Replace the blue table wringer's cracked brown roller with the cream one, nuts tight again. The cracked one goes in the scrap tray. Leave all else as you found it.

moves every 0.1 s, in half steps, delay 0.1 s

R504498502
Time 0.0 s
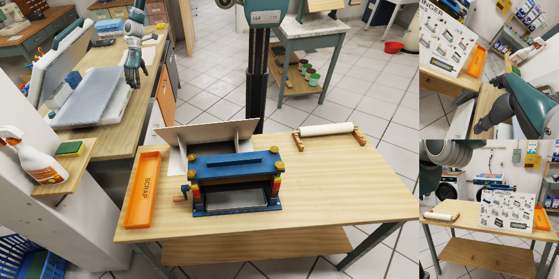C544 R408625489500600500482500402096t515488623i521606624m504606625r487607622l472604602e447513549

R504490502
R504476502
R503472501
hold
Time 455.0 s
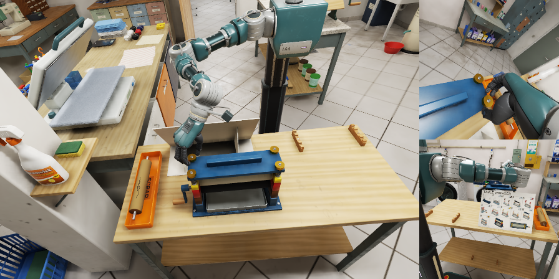C544 R473637370498600498426497433036t514522624i523573625m506572624r490542559l478541554e468593468

R501488504t500497501i500503501m500503501r500500504l500500503
R503466504r500500502l500500502
R503456495500486500500m500501500r500500502
R503462485500460500500r500500502l501500501
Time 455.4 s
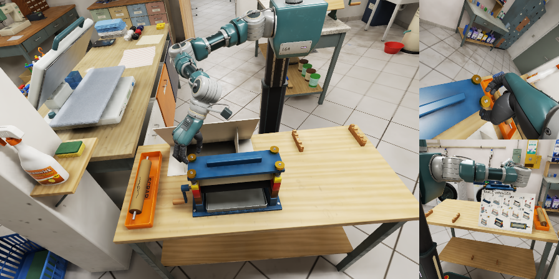C544 R473633370498600498426497433043t515518625i523575626m506576625r490541564l478540558e467592468

R501478475502434500500r500500502l501500501
R502490469502414500500r500499501
R503496463500406500500r500499501l500499501
R503500463498408500500
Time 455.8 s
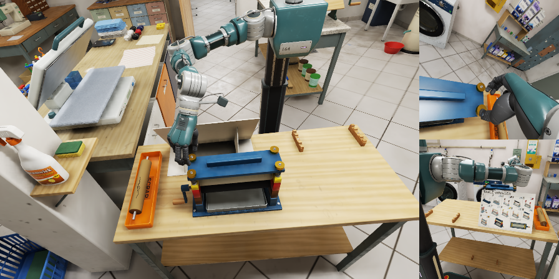C544 R473629364499600499466498406044t515517625i523575626m506576625r490541566l479540559e466591470

R503500465498412498500
R503500467500412498500
R503500467500414500500
R503508477498428500500
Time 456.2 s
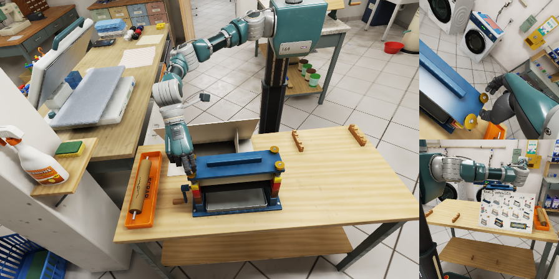C544 R473629358501600498519498402044t515517625i523575626m506576625r490540566l478539559e470592463

R504514491498446500500
R502510502498470500500
hold
R503500505500498502500
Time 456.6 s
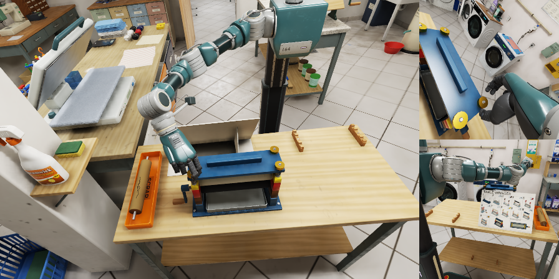C544 R473632354502600498555497417044t515518625i523575626m506576625r490540566l478539559e477593452

hold
hold
hold
R502510502
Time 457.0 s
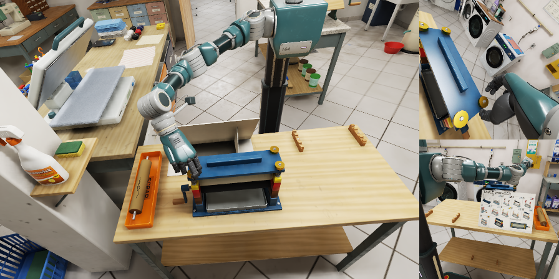C544 R473632354502600498556497417044t515518625i523575626m506576625r490540566l478539559e478593452

R502522502t500504499i500496499m500498500
R502526502t500509499i500490499m500492500e505502495
R503520504t500512500i500489500m500488500e503502495
R501508504t500501500i500501500m500498500
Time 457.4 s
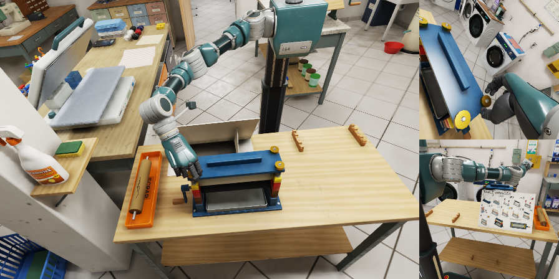C544 R473636354502600498556498417031t515524624i523569625m506571625r490540566l478539559e478594452

Rt501508498i500497499m500497499r500500499l501500499
Rt502523493i499488497m500490496r500500497l501501498
Rt504534486i498481494m499483493l501500497
Rt504533486i498482494r500500497l501500497
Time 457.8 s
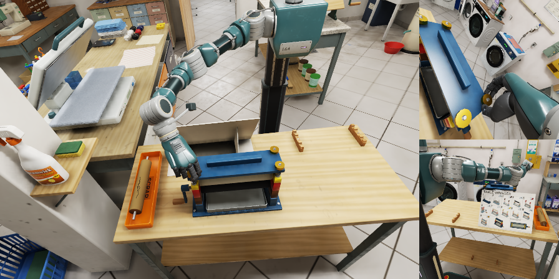C544 R473637354502600498556497417021t515529624i524566625m506565624r490540564l479539558e478594452

R505498503500504500500t504533486i497482494r500500497
R504498501500530500500m500487495r500500497l500500498
R504498501498558500500i497482494r500500497l500500498
R505498503498578500500r500500497l500500498
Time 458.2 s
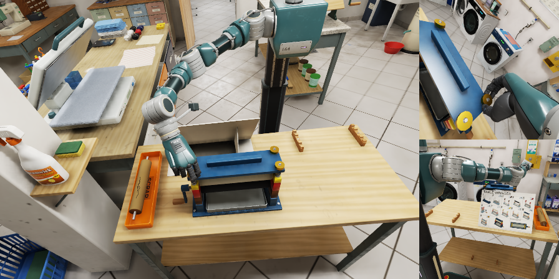C544 R473637354502600498550498413020t514530624i523565625m505564624r490540561l479539555e477595454

R502498502498584500500t508531487i498485495m500488495r500501497l500501498
R502498500498586500500t511527489i498487496m500488495l500501498
R502498500498586500500t515524492i498490497m499489496
R502496502498588500500t518522493i498493497m499490496r499501499l500501499e505490487
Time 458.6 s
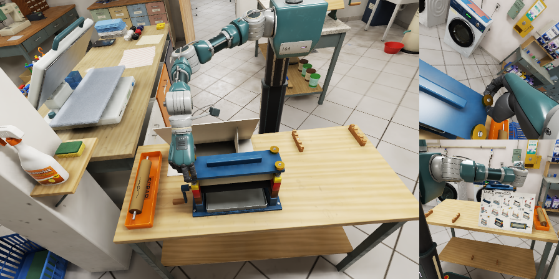C544 R474637354500600497490497400018t504531622i524561624m507566625r490541558l479540552e471594462

R502496502500588500500t520519495i498494498m499491497
R504496501500586500500t521516496i498494498r500501499l500501499
R510494498498578500500t518514496i497490497m500496499r500501499
R514496497498550500500t515513496i497490497m500501500
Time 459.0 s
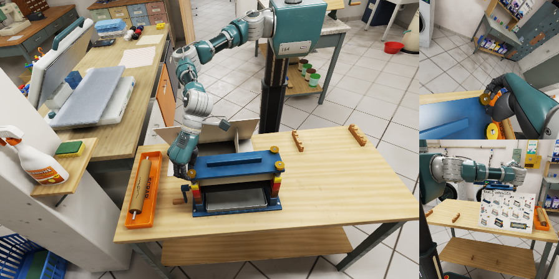C544 R472637355499600498437497423015t508532623i525565625m506559623r490542557l478541551e473593458

Rt514512497m500503501r500501499
Rt515515495i498489496m500501500
Rt517519494i498487496m500498500
R511496496t517521493i498486496m500496499
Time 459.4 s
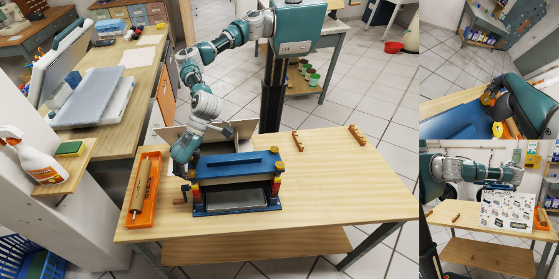C544 R472637355498600498426497433017t509531623i524565625m506561623r490543556l478541551e475593455

Rt509511497i499493498m500499499
Rt499500500i499500500m500501500
Rt500499500i500501500m500502500
Rt502498500i500502500m500503500
Rt503498500i500502500m500503500
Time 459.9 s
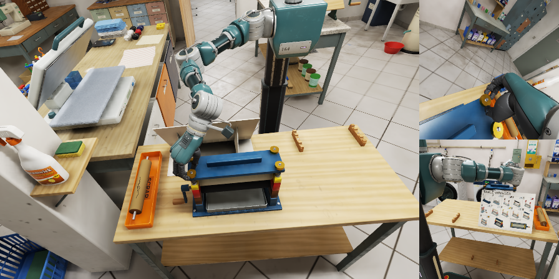C544 R472637354497600498426497433019t507530623i523566625m506561623r490543556l478541551e476593454

Rt503498500i500503500m500502500
Rt506494501i500506500m500507501r500499504l500500502
Rt508493501i500504500m501509501r500499503l500499503
Rt506495501r500498507l501498506
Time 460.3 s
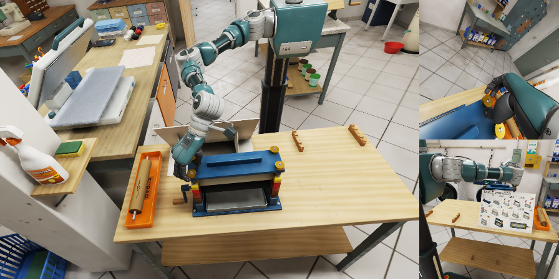C544 R474637353498600497426497433030t509525623i524570625m506568624r490542557l478541551e476593454

Rt503498501m500502501l500499503
R501488504r500500504
R503468504t500501500r500500502l500500502
R507450507t500495500i500506500m500505500r500500502
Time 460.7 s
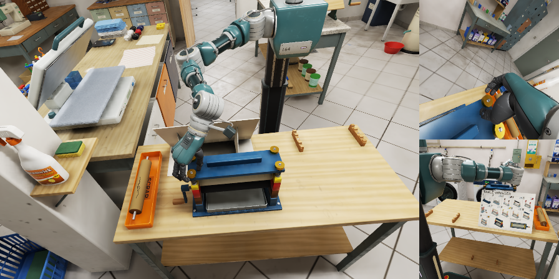C544 R474637354498600498426497433039t515520625i524572625m506574625r490540563l478540556e476593454

R515442513t500490500i500512500m500511500
R530446526502496500500t500485500i500516500m500515500r500500501l500500502
R550454543502488500500t500483500i500517500m500517500e482482522
R567464558502484500500t500482500i500517500m500517500l501500501e476486533
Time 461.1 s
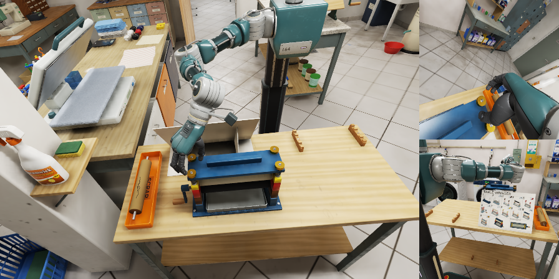C544 R476626356498600498427497432059t515510625i524584626m506584626r490540565l478540558e475590455

R577466568502482500500t500483498i500515499m500516500e475488538
R582468569502482498500i500509498
R582470569502482498500
R582472569502482498500
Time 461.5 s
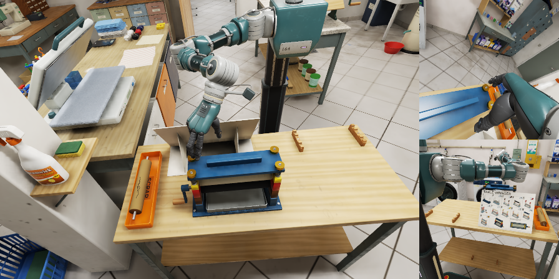C544 R490619368499600498435498424096t515489623i524605625m506605626r490540566l479540559e470587462

R582470569502480500500
R582468569504482499500
R579470567504482499500
R569474557502484498500
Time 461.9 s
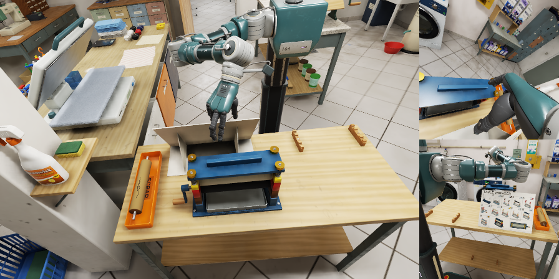C544 R506614382499600499445498416096t515488623i523601626m506606626r490540566l479540559e468586465

R552480544502488498500
R532488528
R517494513
R507498505500498500500
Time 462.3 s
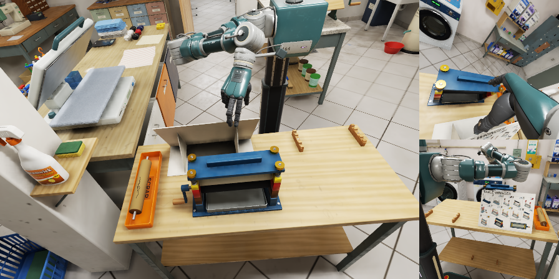C544 R516610391500600500453500412096t515488623i523601626m506606626r490540566l479540559e468585465

hold
hold
hold
hold
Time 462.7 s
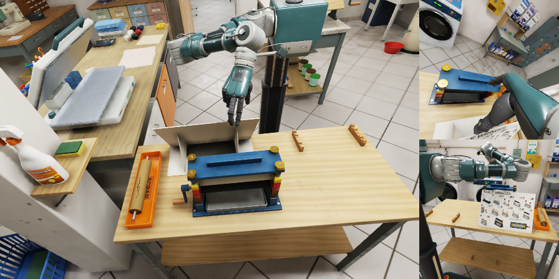C544 R517609391500600500453500412096t515488623i523601626m506606626r490540566l479540559e468585465

hold
hold
hold
hold
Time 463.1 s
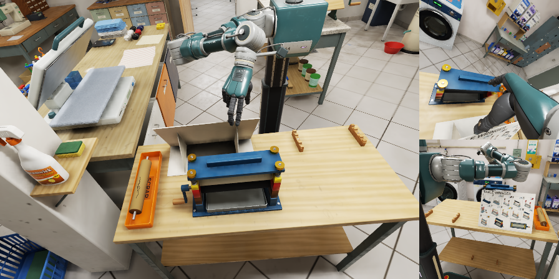C544 R517609391500600500453500412096t515488623i523601626m506606626r490540566l479540559e468585465

hold
hold
hold
hold
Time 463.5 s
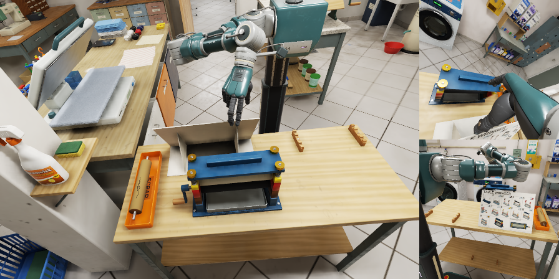C544 R517609391500600500453500412096t515488623i523601626m506606626r490540566l479540559e468585465

done
